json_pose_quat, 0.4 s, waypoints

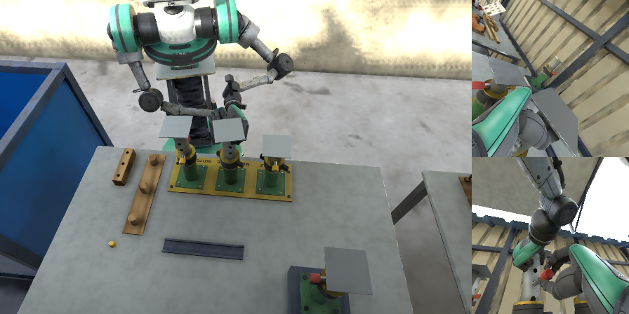R 467 137 225, 99 5 9, -7 -35 93, 14, tips 15 32 125, 24 63 125, 6 60 125, -10 43 56, -22 42 51. L 581 131 303, 76 -64 -14, -64 -77 2, 34, tips 15 -22 124, 24 -70 125, 6 -72 125, -10 -43 56, -22 -41 51. Base. Camera 1219 67 1074, -58 8 -81, 16 99 -1
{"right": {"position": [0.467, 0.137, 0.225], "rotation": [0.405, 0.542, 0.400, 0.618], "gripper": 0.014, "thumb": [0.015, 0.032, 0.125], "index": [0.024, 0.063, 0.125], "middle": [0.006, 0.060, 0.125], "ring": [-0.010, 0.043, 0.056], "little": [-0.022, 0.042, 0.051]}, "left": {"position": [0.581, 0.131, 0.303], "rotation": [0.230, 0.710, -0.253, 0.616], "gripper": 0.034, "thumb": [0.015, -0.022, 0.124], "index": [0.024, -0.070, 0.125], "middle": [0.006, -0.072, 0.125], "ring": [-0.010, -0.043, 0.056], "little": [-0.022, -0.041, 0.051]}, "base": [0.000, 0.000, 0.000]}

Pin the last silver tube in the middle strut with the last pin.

{"right": {"position": [0.491, 0.137, 0.226], "rotation": [0.406, 0.543, 0.399, 0.617], "gripper": 0.000, "thumb": [0.017, 0.047, 0.121], "index": [0.023, 0.055, 0.123], "middle": [0.006, 0.053, 0.123], "little": [-0.021, 0.041, 0.051]}, "left": {"position": [0.579, 0.130, 0.305], "rotation": [0.229, 0.711, -0.254, 0.615], "gripper": 0.019, "thumb": [0.022, -0.060, 0.109], "index": [0.021, -0.052, 0.120], "middle": [0.005, -0.053, 0.118], "ring": [-0.011, -0.043, 0.055], "little": [-0.021, -0.041, 0.051]}}
